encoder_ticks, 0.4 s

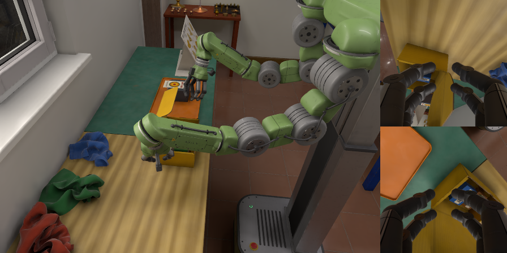R joints 7 -20 80 59 70 -136 -80, 523 -175 171, 21 29 -93, -66 74 8, 24, tips 18 -20 147, 18 20 146, -18 20 147, -18 -19 147. L joints 17 21 48 41 91 -145 -111, 604 225 169, 6 -51 -86, 96 26 -8, 24, tips 19 20 147, 18 -20 146, -18 -20 147, -18 20 146. Torso joints 719. Base. Camera 423 941 877, 8 -78 -62, -99 -11 2
2132,1817,2956,2717,2849,500,1140,24,18,-20,147,18,20,146,-18,20,147,-18,-19,147,2241,2281,2591,2516,3082,394,787,24,19,20,147,18,-20,146,-18,-20,147,-18,20,146,719,0,0,2048

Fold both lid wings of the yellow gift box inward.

2242,1991,2875,2588,2969,452,940,24,18,-20,147,18,20,146,-18,20,147,-18,-20,147,2236,2520,2408,2331,3035,486,499,24,19,20,147,18,-20,147,-18,-20,147,-18,20,147,720,0,0,2048
